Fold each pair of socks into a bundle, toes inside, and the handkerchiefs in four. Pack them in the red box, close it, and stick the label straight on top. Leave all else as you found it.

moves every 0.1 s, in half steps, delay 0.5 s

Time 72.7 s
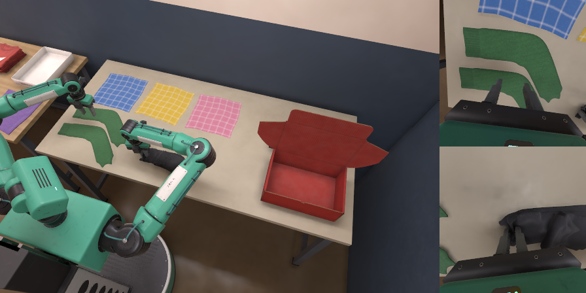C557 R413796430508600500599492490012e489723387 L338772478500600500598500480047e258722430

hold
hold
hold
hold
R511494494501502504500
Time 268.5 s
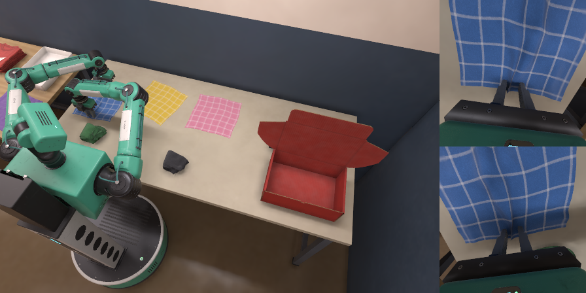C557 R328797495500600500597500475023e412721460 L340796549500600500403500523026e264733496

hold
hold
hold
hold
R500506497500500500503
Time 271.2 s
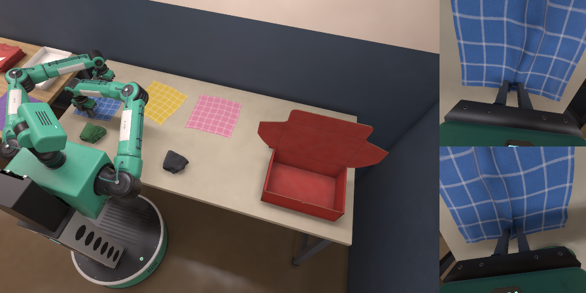C557 R328797495500600500597500475018e412721460 L341796549500600501403500523021e264733496

hold
hold
R502506499500500500497
hold
hold
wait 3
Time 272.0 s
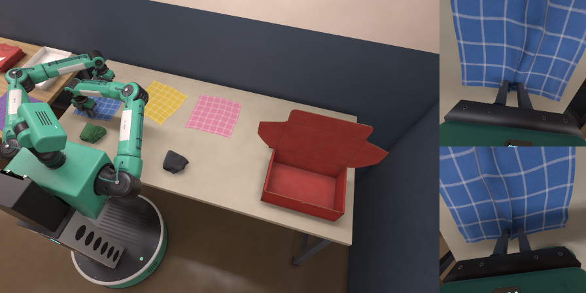C557 R328797495500600500597500475021e412721460 L341796549500600501403500523021e264733496

hold
R502506496500500500503
hold
L500504497
R502506499500500500497
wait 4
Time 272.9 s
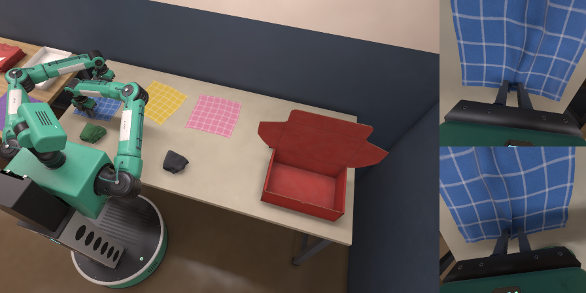C557 R328797495500600500597500475021e412721460 L341796549500600501403500523021e264733496

hold
R502506499500500500503
hold
R500506497500500500497
hold
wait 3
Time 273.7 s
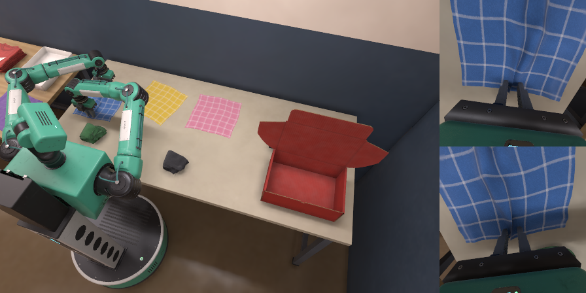C557 R328797495500600500597500475021e412721460 L341796549500600501403500523021e264733496

hold
R502506499500500500503
hold
hold
R500506497500500500497
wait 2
R502506499500500500496 L500504497498500501494
hold
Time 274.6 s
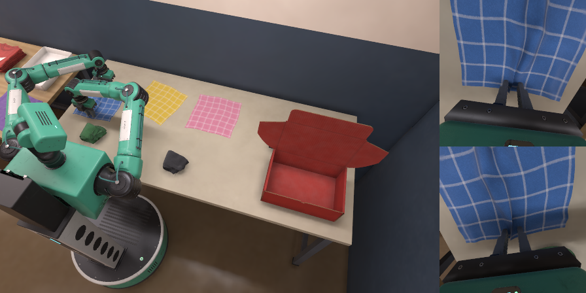C557 R328797495500600500597500475021e412721460 L341796549500600501403500523021e264733496

R502506499500500500497
L500504497500500500497
hold
hold
R500506497500500500497 L499504498498500501497
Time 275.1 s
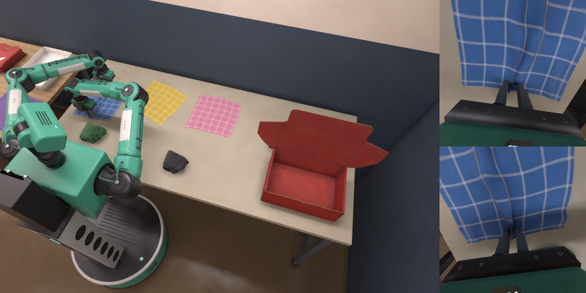C557 R328797495500600500597500475014e412721460 L341796549500600500403500523015e264733496

hold
L499504498500500500497
R500506497500500500495
L499504498500500500495
hold
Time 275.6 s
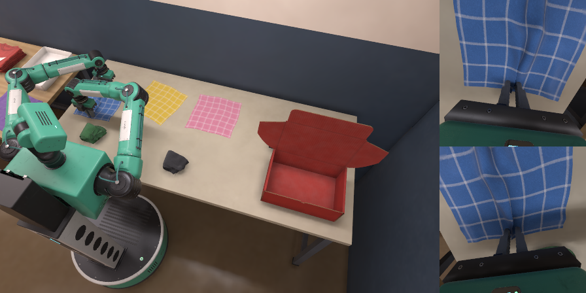C557 R328797495500600500597500475012e412721460 L341796549500600501403500523012e264733496

hold
hold
hold
hold
hold
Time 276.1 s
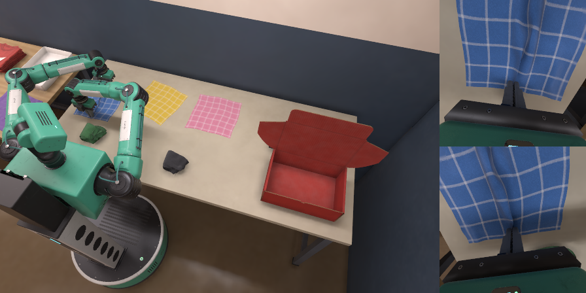C557 R328797495500600500597500475002e412721460 L341796549500600500403500523002e264733496

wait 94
R502478496500498500500e502486496 L502478499
R502450496500496500500e502476493 L502450499498498501500
R502434496500496500500e504472492 L502434499
R502436496500496500500e501474492 L503436498500498500500
R499442498e497476492 L500440500
R493446500e492482493 L497446502501502502500
R488448501500502500500e488486494 L494448505
R485452504500504500500e482486493 L492450503500504500500
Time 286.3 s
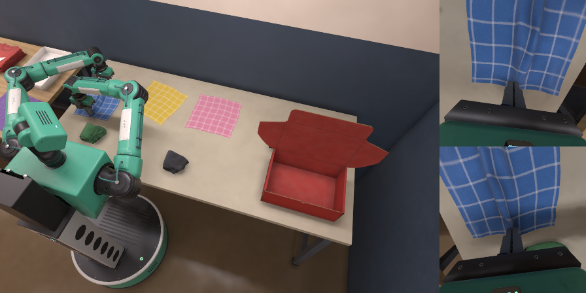C557 R328790495500600500597500477002e412718460 L340789549500600500403500522002e264731496

R484456505500504500500e478486494 L492454506
R481460504500504500500e474490495 L490458507500504500500
R479462506500504500500e471492494 L491462504500504500500
R476466508500506500500 L491464504500506500500
R478470507500506500500 L491470504500506500500
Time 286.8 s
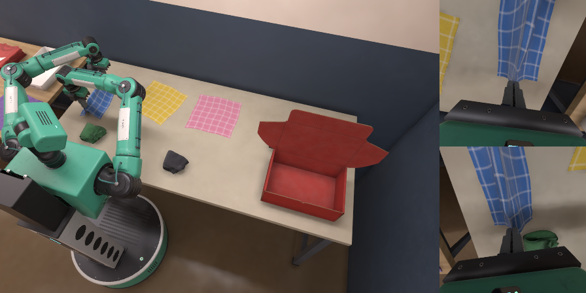C557 R326775495500600500597500477002e411711457 L339774550500600500403500523002e265724495

R482478503501506502500 L494478502501506502500
R493488500 L497488500
R499496498500502500500
hold
hold
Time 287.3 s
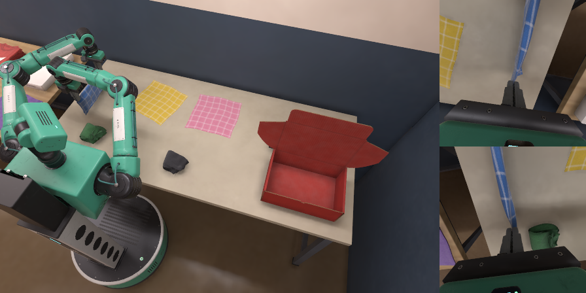C557 R320765498500600500596500472002e404707455 L337764552500600500404500528002e265721494

R508506497501500504500 L506506495501502502500
R514514495503500508500 L512514493502502506500
R521522492503500510500 L521524492504500509500
R524528489503500510500 L526530491503500510500
R527530490503500510500 L527530490503500510500e532502509
